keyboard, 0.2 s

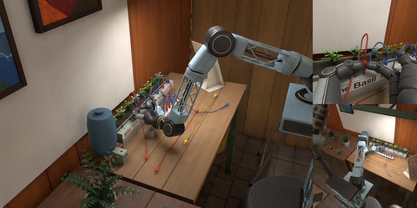R -125 843 1378, -65 3 76, 76 1 65, 4, tips 0 -16 157, 30 95 176, 0 11 160, -30 95 176. Base. Camera 1750, -2 51 86, 100 3 0

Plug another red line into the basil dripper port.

> f2 x4
